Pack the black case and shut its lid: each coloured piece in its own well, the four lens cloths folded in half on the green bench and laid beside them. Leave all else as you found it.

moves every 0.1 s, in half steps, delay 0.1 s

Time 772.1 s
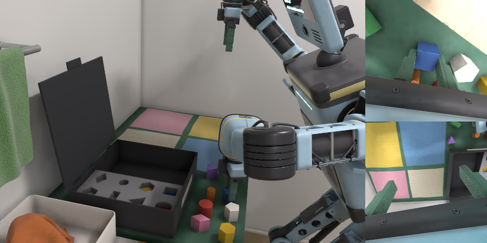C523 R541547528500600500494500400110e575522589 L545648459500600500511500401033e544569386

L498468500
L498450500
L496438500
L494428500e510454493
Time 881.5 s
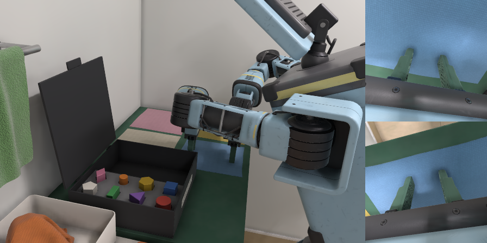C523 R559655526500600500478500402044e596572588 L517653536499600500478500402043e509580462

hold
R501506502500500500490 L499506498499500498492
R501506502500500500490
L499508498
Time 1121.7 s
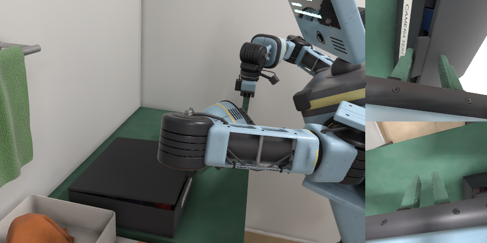C523 R562605521500600500478500402020e615553576 L509626457439578514424438518044e504565386

L500510500e500496506
L500510500e500496506
L500510500e500504504
L500510500
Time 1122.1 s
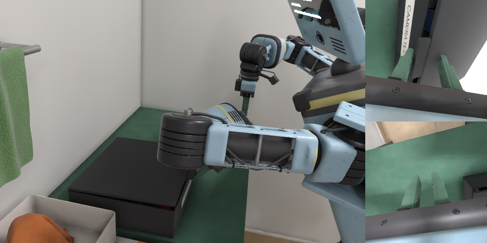C523 R562605521500600500478500402020e615553576 L509628457439578514424437518043e504566387

L500510500
L500510500
L500512500
L500514500
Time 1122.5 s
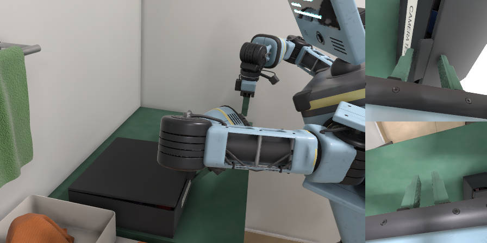C523 R562604521500600500478500402020e615553576 L509630457439578514424437517044e504567387

L500516500
L498500500500500500500
L498492500500500500500
hold
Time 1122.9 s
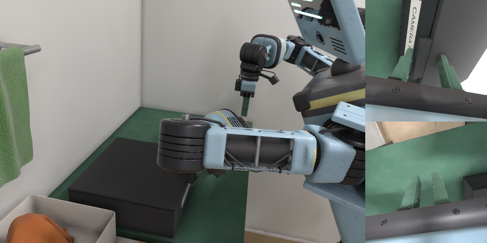C523 R562605521500600500478500402020e615553576 L509631457438578514424437517045e504567387

hold
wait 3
L498500502500500500500
L498502502
L498504502
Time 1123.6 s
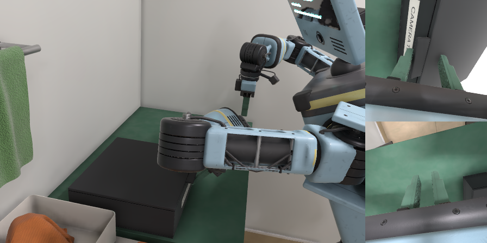C523 R562604521500600500478500402020e615553576 L509631457439578514424437518044e504567387

L498506500
L500506500
L500508500
hold
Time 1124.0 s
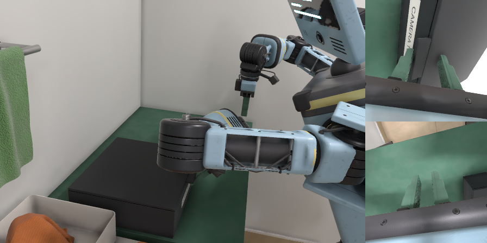C523 R562605521500600500478500402020e615553576 L509632457439578514424437518043e504568387

L502506500
L502508500
hold
L500510500
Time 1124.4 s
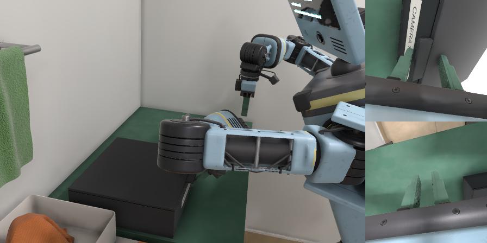C523 R562604521500600500478500402020e615553576 L509632457438577514425436517045e504569387

hold
L500500500500500498500
hold
hold
hold
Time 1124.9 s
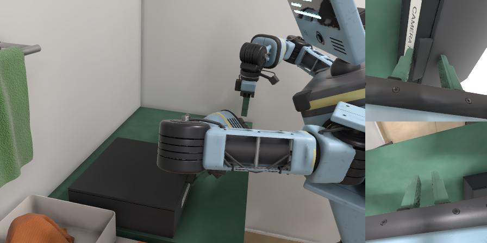C523 R562605521500600500478500402020e615553576 L509632457438577514425436517044e504569387

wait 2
R500500500500500500540 L508496500498500498540
R500500500500500500540 L516490502498500498540
R500500500500500500540 L522480506498500496540
R500500500500500500540 L526472510498500496540
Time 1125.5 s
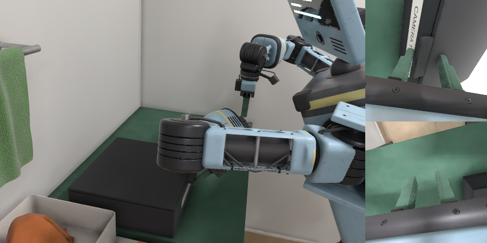C523 R562605521500600500478500402047e615553576 L511631458439578514424438518043e504567389

R500500500500500500540 L526464512500500494540
R500500500500500500540 L522460512500500492540
R500500500500500500527 L512456508498500492540
L502454504496500492540
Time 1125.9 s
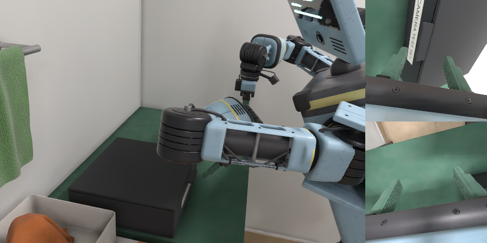C523 R562604521500600500478500402104e615553576 L516623460443581513421442518077e504563392

L496452500498500492500e506466484
L496452500498500492500
L496452500498500492500
L496456498498500492500
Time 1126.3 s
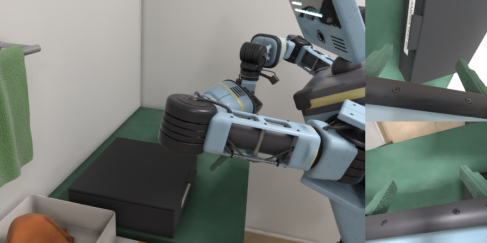C523 R562604521500600500478500402110e615553576 L516613460448585512418447520110e505556388

L494456492498500492500
L490460484
L486468474500500498500
L484474464
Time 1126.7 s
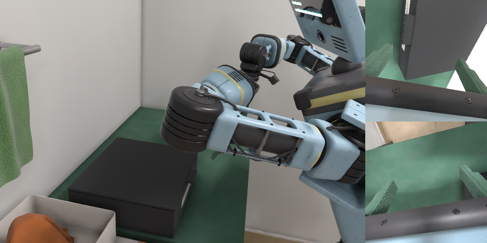C523 R562605521500600500478500402110e615553576 L515604458452587511415451520110e507553382

L482478460
L482478460
L480478460
L480478460
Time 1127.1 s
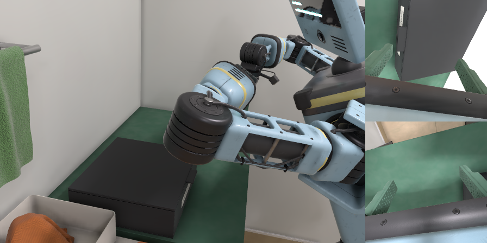C523 R562605521500600500478500402110e615553576 L511599449452587511415451520110e509553370

L482478460
L482478460
L482478462e522498454
L482478460
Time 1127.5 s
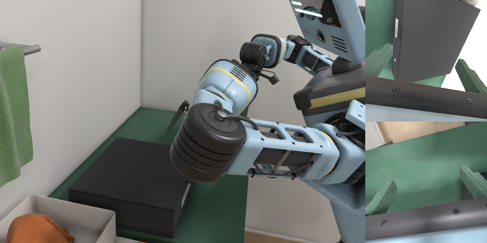C523 R562605521500600500478500402110e615553576 L507594441452587511415451520110e514554360

L480478460
L480478460
L482480460
L482478462
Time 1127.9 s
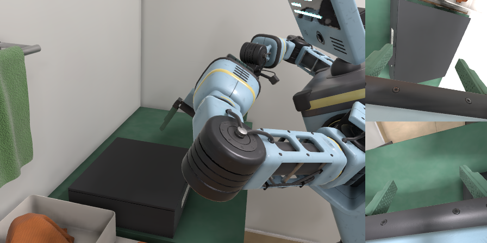C523 R562604521500600500478500402110e615553576 L503590432452587511415451520110e519556350

L482478462
L482478460
L482478460
L482478460
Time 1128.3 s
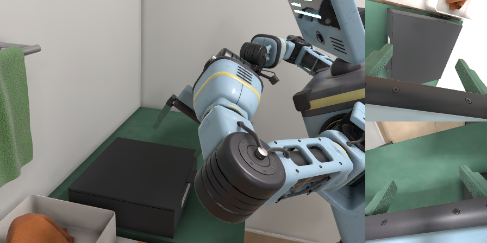C523 R562605521500600500478500402110e615553576 L500585424452587511415451520110e523559343

L482480464
L484482470
L488488476
L492492482
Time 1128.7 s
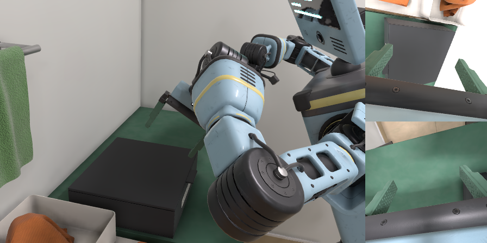C523 R562605521500600500478500402110e615553576 L496581416452587511415451520110e527561338

hold
L500498498
hold
hold
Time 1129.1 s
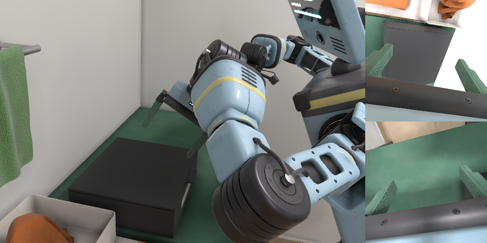C523 R562605521500600500478500402110e615553576 L496580415452587511415451520110e528561338

hold
hold
hold
hold
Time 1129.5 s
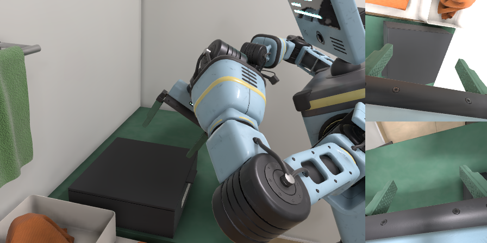C523 R562605521500600500478500402110e615553576 L496580415452587511415451520110e528561338

hold
hold
hold
hold
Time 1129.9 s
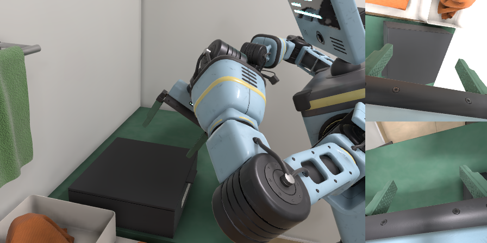C523 R562605521500600500478500402110e615553576 L496580415452587511415451520110e528561338

done
